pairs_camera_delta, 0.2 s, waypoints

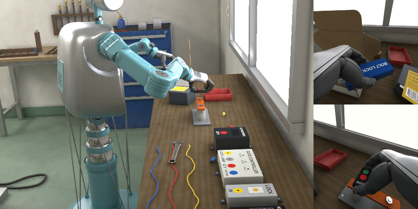R 215 -77 1970, 11 63 77, 99 -14 -3, 61, tips 16 7 125, 21 80 125, 3 86 126. L 91 -206 2346, 37 89 -25, -85 22 -48, 44, tips 15 -17 124, 21 -75 125, 4 -76 125. Base. Camera 713, -6 -94 -32

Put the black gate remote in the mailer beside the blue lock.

R: position x=-16 y=-12 z=+18 rotation rx=-0.5 ry=-7.6 rz=-2.6 grip=-15 thumb thumb_x=+1 thumb_y=+27 thumb_z=-3 index index_x=-1 index_y=-12 index_z=-2 middle middle_x=+1 middle_y=-14 middle_z=-3 | L: position x=+0 y=-1 z=+0 grip=-15 thumb thumb_x=+4 thumb_y=-30 thumb_z=-8 index index_x=+0 index_y=+19 index_z=-5 middle middle_x=+0 middle_y=+10 middle_z=-2
